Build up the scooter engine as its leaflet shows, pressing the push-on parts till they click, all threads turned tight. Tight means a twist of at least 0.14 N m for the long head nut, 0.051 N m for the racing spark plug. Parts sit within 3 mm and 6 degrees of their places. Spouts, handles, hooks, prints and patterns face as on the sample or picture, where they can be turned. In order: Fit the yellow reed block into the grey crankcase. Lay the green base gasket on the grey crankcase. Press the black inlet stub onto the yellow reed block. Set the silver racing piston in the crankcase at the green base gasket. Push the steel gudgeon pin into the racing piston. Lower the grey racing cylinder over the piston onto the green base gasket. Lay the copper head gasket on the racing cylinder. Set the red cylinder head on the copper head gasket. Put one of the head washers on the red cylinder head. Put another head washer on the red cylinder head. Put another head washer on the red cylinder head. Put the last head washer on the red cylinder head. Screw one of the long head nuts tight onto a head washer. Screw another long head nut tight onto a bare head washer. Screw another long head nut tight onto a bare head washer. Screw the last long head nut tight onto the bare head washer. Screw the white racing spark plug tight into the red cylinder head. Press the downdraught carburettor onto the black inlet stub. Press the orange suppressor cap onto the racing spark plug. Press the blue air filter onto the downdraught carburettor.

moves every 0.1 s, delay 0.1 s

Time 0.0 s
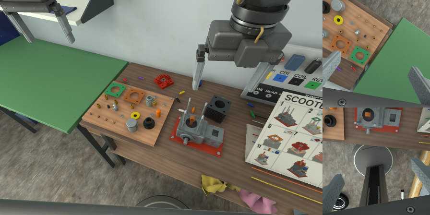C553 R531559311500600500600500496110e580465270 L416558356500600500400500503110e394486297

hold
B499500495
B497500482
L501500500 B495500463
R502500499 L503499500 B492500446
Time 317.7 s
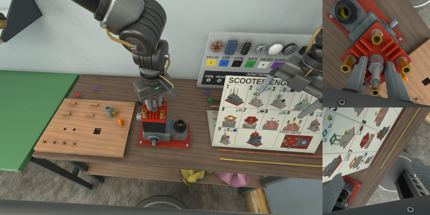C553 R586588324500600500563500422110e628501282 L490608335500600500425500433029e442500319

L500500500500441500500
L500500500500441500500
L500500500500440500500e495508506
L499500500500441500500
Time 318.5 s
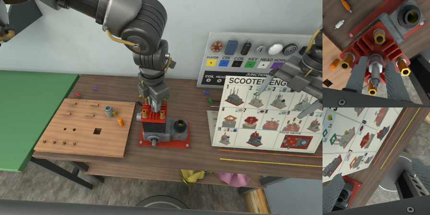C553 R586589324500600500563500422110e628501282 L490608335500600500573500432029e437507324

L500500499500440500500
L500500499500441500500e497508504
L500500500500440500500
L500500500500441500500
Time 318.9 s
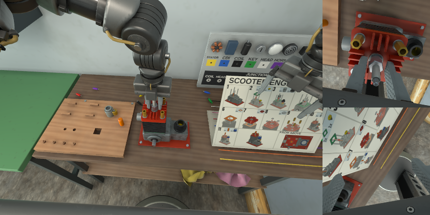C553 R586589324500600500563500422110e628501282 L490608335500600500600500508029e435511326

L500500500500440500500e497509504
L500500500500440500500
L499500500500441500500
L500500500500440500500
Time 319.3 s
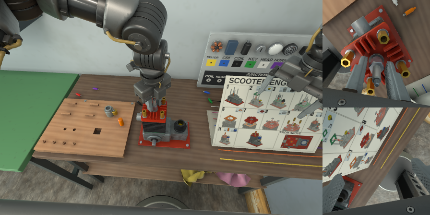C553 R586588324500600500563500422110e628501282 L490608335500600500560500580029e434515328

L500500500500441500500e499507503
L500500500500441500500
L500500499500440500500e501498499
L500500499499442500500e501497499
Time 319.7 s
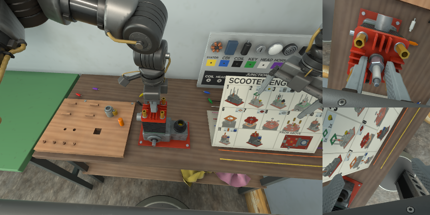C553 R586589324500600500563500422110e628501282 L490609335500600500481500598029e433518329

L500499500500450500500
L500500500500460500500
L500501500500476500500
L500500500
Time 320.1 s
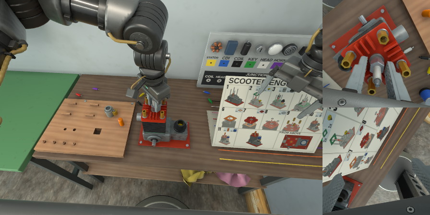C553 R586589324500600500563500422110e628501282 L491609335500600500432500573029e433519329

hold
L500499500500500500479
hold
L499500500
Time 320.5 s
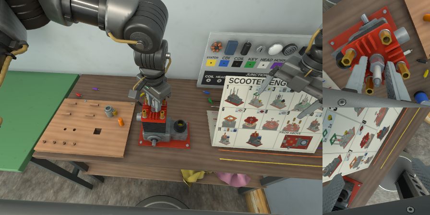C553 R586589324500600500563500422110e628501282 L490609335500600500430500572020e433519329

hold
hold
hold
L500500499500524500500
L500500499500547500500e502491496
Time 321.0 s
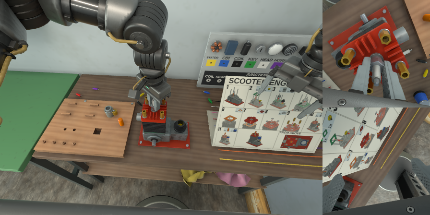C553 R586589324500600500563500422110e628501282 L490609335500600500438500579019e433518329

L500500499500559500500
L500500499500559500500
L500500499500560500500e503490496
L500500499500559500500
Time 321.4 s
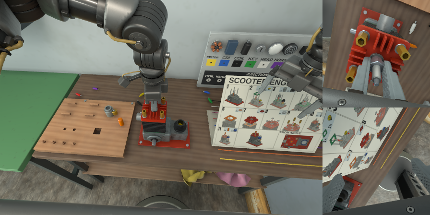C553 R586588324500600500563500422110e628501282 L490608335500600500516500599019e434514327

L500500499500559500500
L500500499500559500500e503491496
L500500499500560500500
L500500499500560500500e505490495
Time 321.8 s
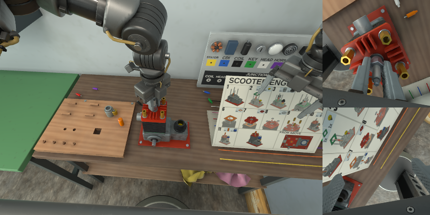C553 R586589324500600500563500422110e628501282 L490609335500600500584500554019e436511326

L500500499500560500500
L500500500500560500500e506489494
L500500500500559500500
L500500500500559500500
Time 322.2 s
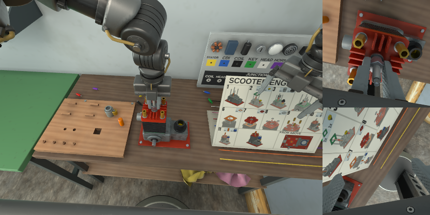C553 R586589324500600500563500422110e628501282 L490609335500600500597500474019e438506324

L500500500500560500500
L500500499500559500500e508490493
L501500499500559500500
L501500499500559500500
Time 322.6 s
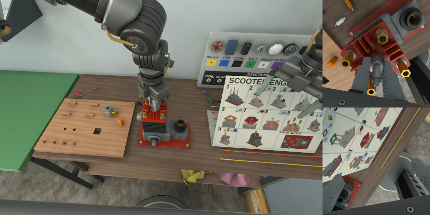C553 R586588324500600500563500422110e628501282 L490608335500600500546500411019e440503321

L501500499500560500500
L501500499500559500500e509490493
L501500499500560500500e505494496
L501500499500559500500e501499500
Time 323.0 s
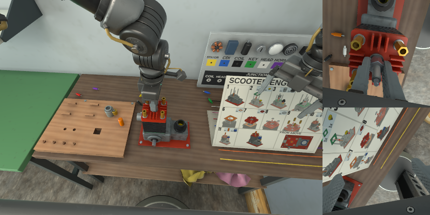C553 R586588324500600500563500422110e628501282 L490609335500600500465500406019e443500319

L501500499500559500500
L501501499500557500500e499501501
L501500499500550500500
L501500499500538500510
